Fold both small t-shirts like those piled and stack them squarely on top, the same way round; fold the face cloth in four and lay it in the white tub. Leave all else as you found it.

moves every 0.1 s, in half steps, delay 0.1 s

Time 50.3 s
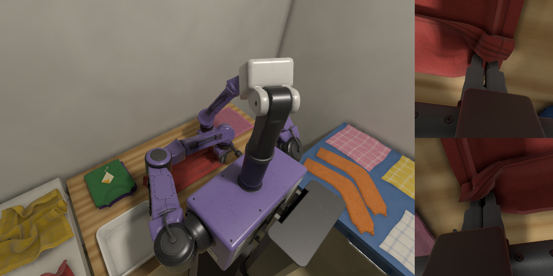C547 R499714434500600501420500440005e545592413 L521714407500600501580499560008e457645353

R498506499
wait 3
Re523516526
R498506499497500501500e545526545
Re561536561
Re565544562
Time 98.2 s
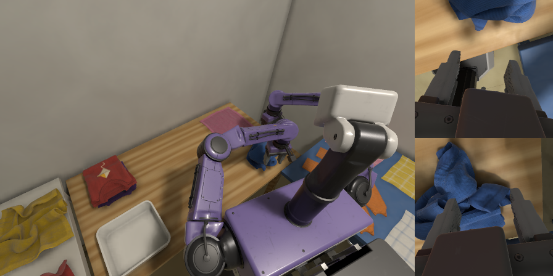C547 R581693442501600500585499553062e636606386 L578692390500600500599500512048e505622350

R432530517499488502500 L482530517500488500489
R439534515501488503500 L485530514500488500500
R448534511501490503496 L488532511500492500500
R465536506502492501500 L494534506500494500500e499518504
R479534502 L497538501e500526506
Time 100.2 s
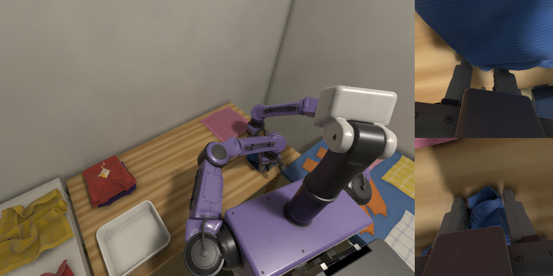C547 R567715445500600501580499560048e620618396 L574715394500600500598500521030e506635353

R500502500499500502490 L500502500500500500490
L500502500500500500490
L500502500500500500504
hold
hold
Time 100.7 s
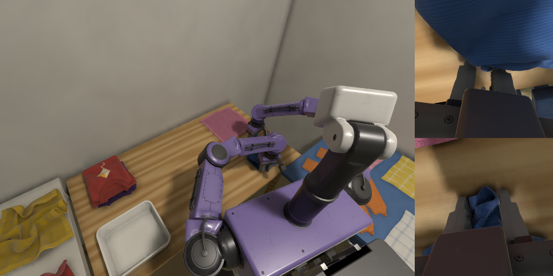C547 R567715445500600500580500560038e620618396 L574715394499600500598501521024e506635352

hold
R500502500498500499490 L500502500499500497490
L500502500499500497490
hold
R498502499500500500500 L502502501500500500504
hold
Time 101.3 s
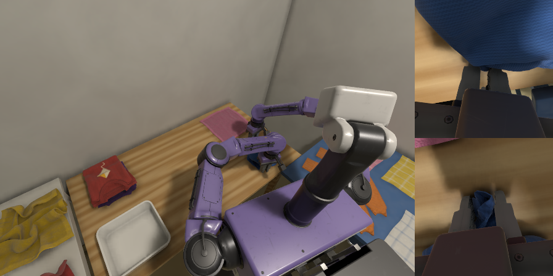C547 R567715445500600500580500560028e620618396 L574715394500600500598500521014e505635353

R500502500500500500490 L500502500500500500491
L500502500500500500491
hold
L500502500500500500504
R500502500500500500491 L500502500500500500497
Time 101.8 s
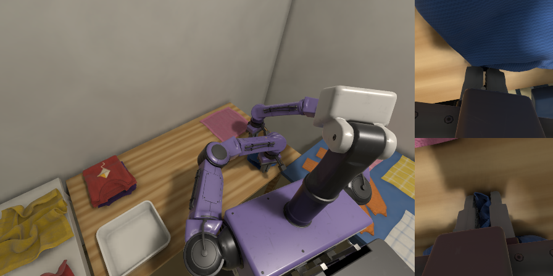C547 R567715445500600500580500561018e620618396 L574715394500600500598500521012e506635352

L500502500500500500494
hold
L500502500498500499504
R497500501499500502495 L500502500498500499495
R497500501499500502495
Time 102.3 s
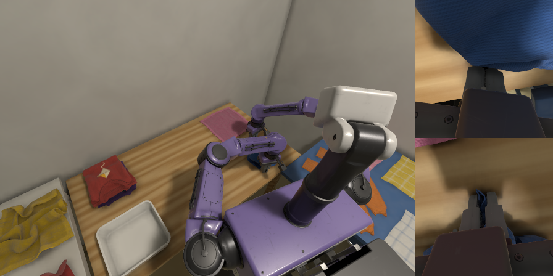C547 R567715445501600500580500561006e620618396 L574715394500600500598500521004e506635352

hold
R500502500
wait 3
R501488498502500501500 L498490499
R503472497502498501500 L494478498502500501500
R504454495 L489460496
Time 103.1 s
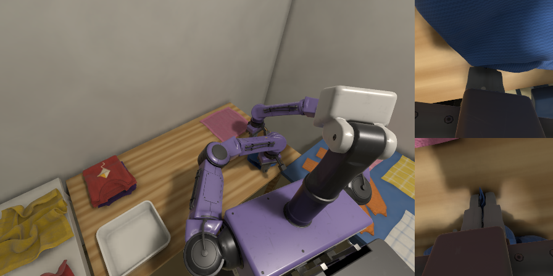C547 R567715445500600500580500561006e621617396 L574715394500600500598500521003e505634352

R504442493502498501500 L483450493
R503434490502498501500 L480440492502500501500e468464496
R503430490502496501500 L476436490
R503426490502496501500e527468481 L471432491502500501500
R503424490501496503500 L470430489502500501500
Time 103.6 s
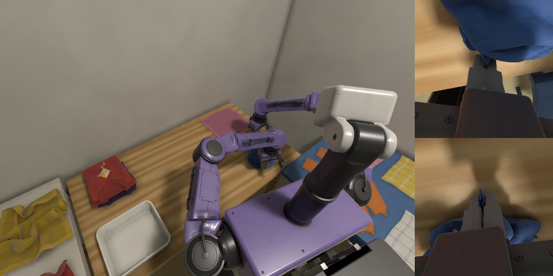C547 R567704444499600501579500562006e624611393 L571705393499600502598500521003e501628352

R503424490501496503500 L468430488
R501424490501494503500 L466430489504500501500e459456485
R499426489502494501500 L460432488
R493430487502494501500 L455434488504500501500
R490430484502494501500 L450432485
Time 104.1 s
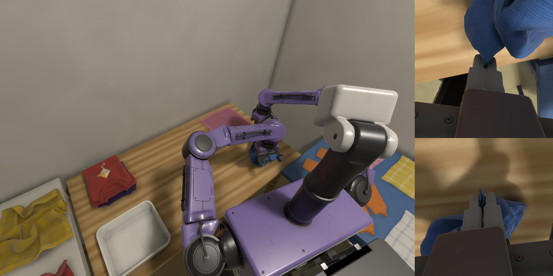C547 R568687441497600503576500565006e629603387 L563689390499600504598500521003e490617349

R483430480503494503500 L442432484504500501500e444458472
R480428477 L434430482e435460467
R475428473503494503500 L427430480504500501500e431462464
R471428470 L420428480e429462457
R466428467501494503500 L419428479504500501500e429464453
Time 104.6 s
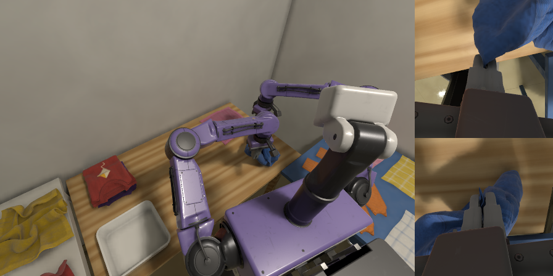C547 R564672437496600505574500568006e630597383 L551675387499600507598500521003e477608342

R464428466501494503500 L415428478e430466449
R464430466503494503500 L413428477503500503500e431470445
R462432467503494503500 L413430477
R462434467503494503500 L413432477503500503500
R463434470501494503500e486480485 L414432480
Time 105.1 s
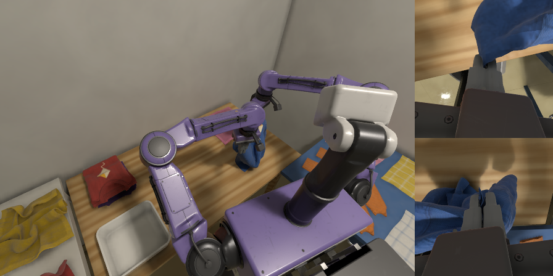C547 R557658430493600507571500571006e628591378 L533660382498600509598500521003e463602330

R465436470501494503500e486482485 L416434480504500501500
R466436473501494503500e485482487 L418434481
R466436475503494503500e482480484 L419436479
R464436474503494503500e480480483 L417432478504500501500
R462434474503494503500 L413432477
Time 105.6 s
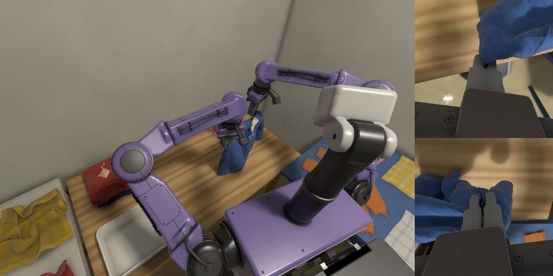C547 R549644425491599508568500574006e625587375 L516647378498599512598500521003e452599317

R460434473501494503500 L408430478e459498437
R460434473501494503500 L406430477501498503500e464500439
R460436475501494503500 L406430477501498503500e468502442
R461436476 L406432477503498503500
R461438476502494501500 L408432478
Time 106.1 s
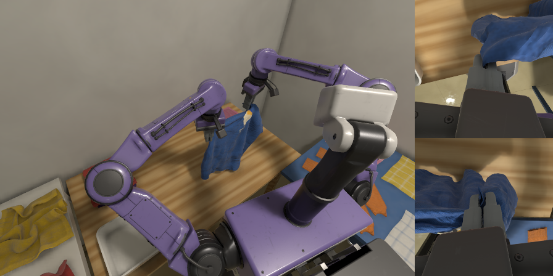C547 R542632420489599509565500576007e620584372 L499634374497599514598500521003e445599307

R463440476502496501500 L410436479
R465446479502496501500 L416440480502500501500
R468450482501496503500 L420446482e486504462
R473456485502496501500 L428450484501498503500e489504469
R476460489504496501500 L434456484501498503500
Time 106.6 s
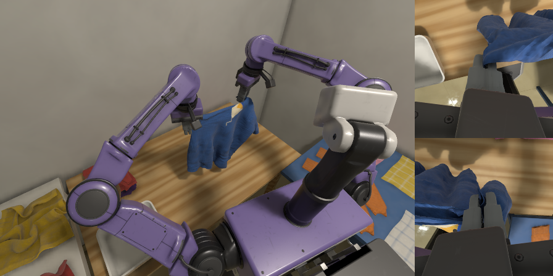C547 R533619414487599510563501578007e611581368 L480620370498599516598499520003e441599295

R480466492 L445462487501498503500
R485474493502496501500 L455472490
R494484498 L468482494
L482492497
hold
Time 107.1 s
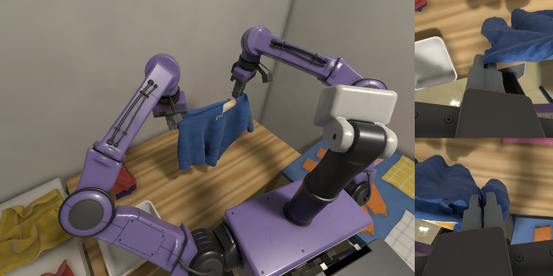C547 R528613411485598510562501579007e607580367 L471613368497599517598499520003e440599292

hold
hold
hold
hold
hold
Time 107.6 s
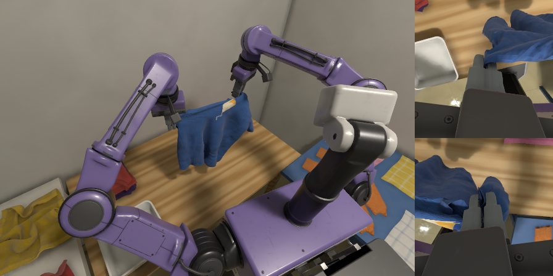C547 R528613411485598510562502579007e607580367 L471613368497599517598500520003e440599292

hold
hold
hold
hold
hold
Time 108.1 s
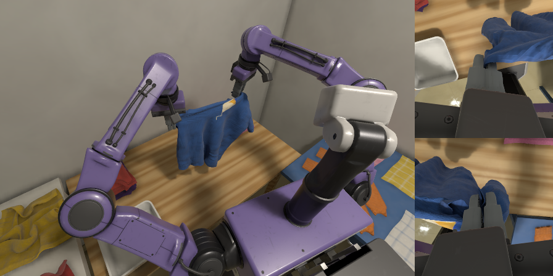C547 R528613411485598510562502579007e607580367 L471613368497599517598500520003e440599292

B501500502
B507500514
B515500532
R503502509 L491502501 B525501551
R497504510 L487504502 B530502562
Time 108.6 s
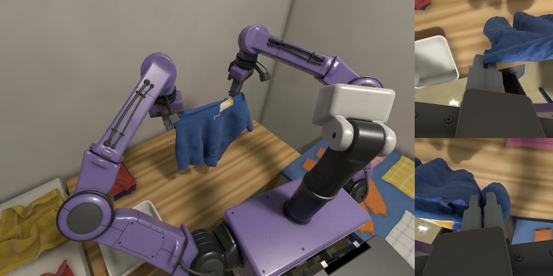C547 R523612412484598510559502581007e604580370 L468612366496599517597500523003e439599290

B532502565
L490500497 B529502558
B522501544
L501496496 B512500525
R514500509
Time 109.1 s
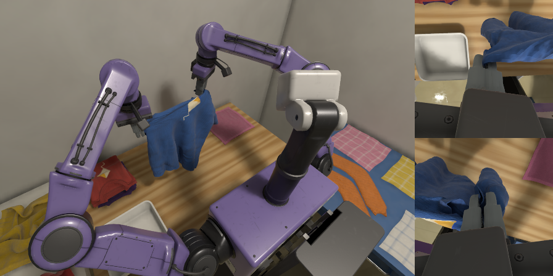C547 R490613414483598506541502591007e579580389 L445613358494599515591499543003e434599278

L503498499
hold
hold
hold
hold
